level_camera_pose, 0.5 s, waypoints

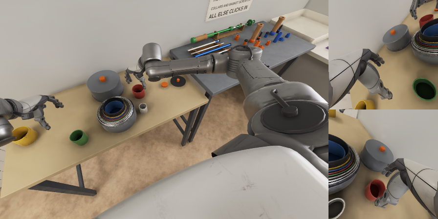R -150 530 537, -1 100 0, -85 -1 53, 81, tips 11 2 134, 25 99 135, 7 100 135, -11 43 72. L -473 496 312, -1 100 1, 6 1 -100, 91, tips 10 3 134, 26 -105 135, 7 -105 135, -11 -44 71. Base. Camera 625, 0 82 57, 100 0 0
R463633384499600500415499553081t500500500i500500500m500500500r500500500 L382624328499600501506501400091t500500500i500500500m500500500r500500500 B500500500

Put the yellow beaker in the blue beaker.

R463633384499600500415499553082m500499500 L337634315500600501533500406091r500500499
